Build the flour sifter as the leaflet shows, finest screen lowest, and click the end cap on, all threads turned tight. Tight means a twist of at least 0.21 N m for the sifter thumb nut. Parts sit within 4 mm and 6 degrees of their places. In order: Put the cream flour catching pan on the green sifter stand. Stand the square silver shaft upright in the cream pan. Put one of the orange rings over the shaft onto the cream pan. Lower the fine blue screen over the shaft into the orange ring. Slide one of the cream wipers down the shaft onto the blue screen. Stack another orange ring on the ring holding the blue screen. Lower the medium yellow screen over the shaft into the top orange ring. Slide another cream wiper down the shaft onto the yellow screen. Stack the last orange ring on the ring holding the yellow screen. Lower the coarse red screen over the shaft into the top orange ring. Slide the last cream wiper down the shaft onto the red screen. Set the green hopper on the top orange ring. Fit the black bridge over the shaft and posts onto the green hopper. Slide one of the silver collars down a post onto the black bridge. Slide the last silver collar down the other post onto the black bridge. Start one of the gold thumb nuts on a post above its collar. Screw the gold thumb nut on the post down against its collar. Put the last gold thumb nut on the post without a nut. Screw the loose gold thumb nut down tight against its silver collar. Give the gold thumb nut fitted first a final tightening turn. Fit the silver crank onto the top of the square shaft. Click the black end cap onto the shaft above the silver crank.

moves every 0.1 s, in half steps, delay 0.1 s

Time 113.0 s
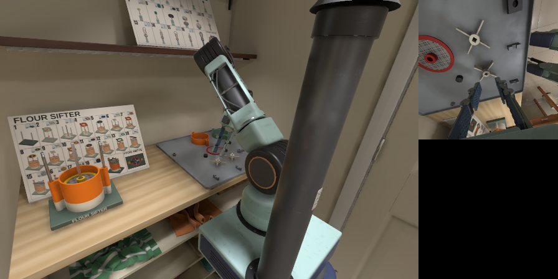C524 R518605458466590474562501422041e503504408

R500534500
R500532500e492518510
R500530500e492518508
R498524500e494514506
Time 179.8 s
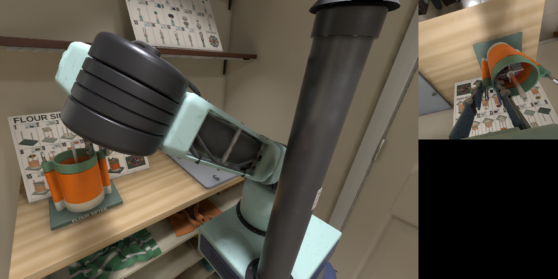C524 R414577391477592531422501437030e481512297

R500500500500500500513
hold
hold
hold
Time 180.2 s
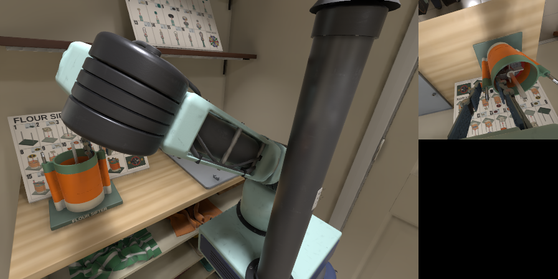C524 R414577391477592531422501437043e481512297

hold
hold
R500472500e502498502
R500442500e506488506
R506420504500502500500e510474512
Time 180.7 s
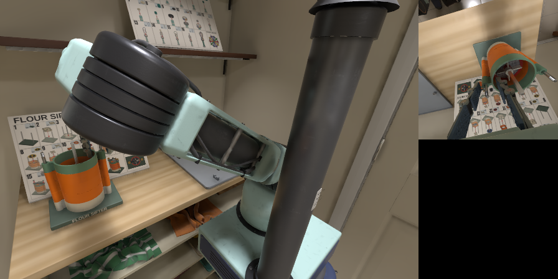C524 R414570391477592531422501437043e481511298

R516416508498504502500e512468516
R536432520496510502500
R556458530492516502494
R572490539490520502500
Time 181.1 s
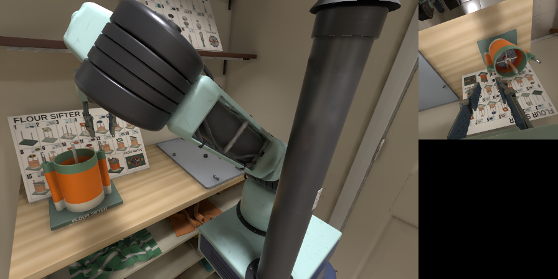C524 R420557394477593530419499441043e484506300

R586512545490524502500e506484512
R590522547490524502500e500490514
R590526549490524502500e498488520
R590528549490526502500e496486524
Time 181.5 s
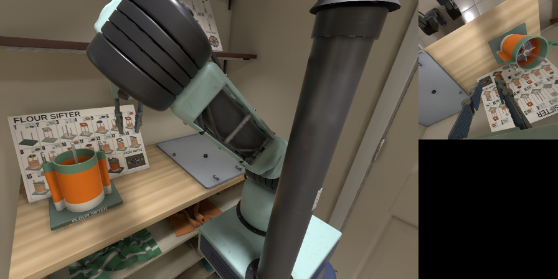C524 R439559404480594526410493456037e485501303

R590526547490526502500e494486530
R592526547492526500500e492486536
R590526547492526500500e490486540
R590526547492524500500e488484548
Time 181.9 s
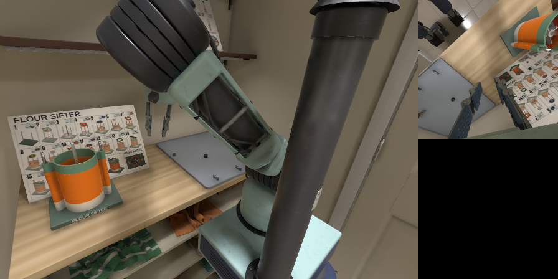C524 R461566415483596522403488478037e484497313

R590526547490524500500e488484556
R590526549492526500500
R590526549492526498500
R590526547492526498500
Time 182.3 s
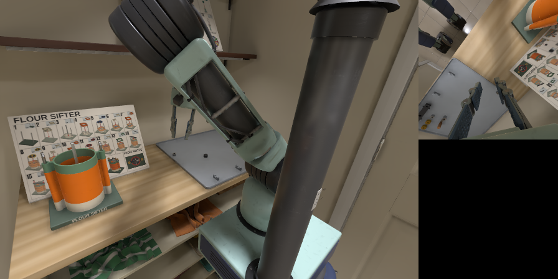C524 R481572426486597518401486497037e482493326

R590526547492526500500
R590526547494526500500e495490578
R590524547494526498500e495496582
R590526547492526498500e501498588
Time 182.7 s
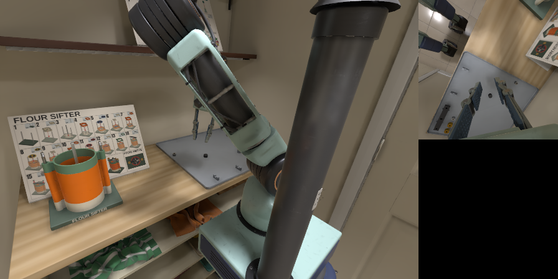C524 R499577435488598515402486515037e482490340

R590524547494526498500e507500590
R592524549494526498500e509502592
R588526547494526498500e511508592
R588526547494526498500e513516592
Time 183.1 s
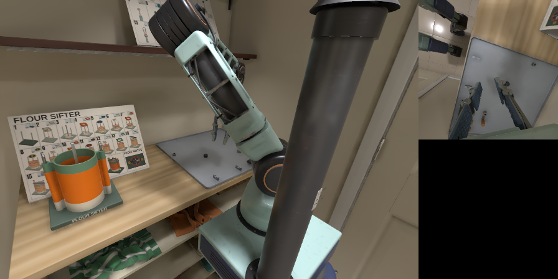C524 R521584446492599510408489537037e485490366

R590524547494526496500e517520592
R592524547496526496500e521524594
R590526547496526496500e523530592
R590526547496526496500e529536590
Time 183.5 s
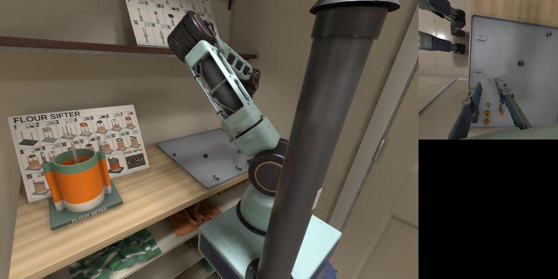C524 R539588455495600507416492553037e489494382

R590526549496526496500e535540588
R590528547496526496500e541542584
R588530547496526496500e545544580
R584536545498524496500e545546574
